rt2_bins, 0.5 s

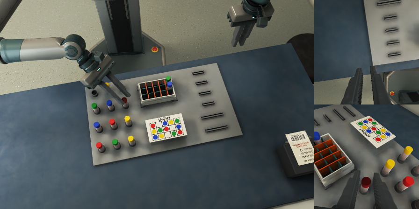R 596 50 882, 43 56 -71, 80 -60 0, 28. L 461 479 1013, -1 0 -100, 14 -99 0, 17. Base. Camera 1053 152 1791, -42 2 -91, 6 100 0

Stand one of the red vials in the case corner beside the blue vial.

0 128 128 128 128 126 128 255 128 128 128 128 128 128 221 128 128 128
